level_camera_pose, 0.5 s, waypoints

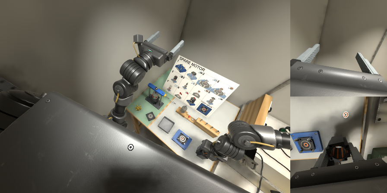R 338 684 57, 0 100 0, 83 0 -56, 56. L 96 248 434, 68 -20 70, 71 -7 -70, 110. Base. Camera 770, 0 85 53, 100 0 0
R584671264500600500583500444056 L524562359568480570571493430110 B500500500

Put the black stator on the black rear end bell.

R576666272500600500534500406046 L524562358 B500500501
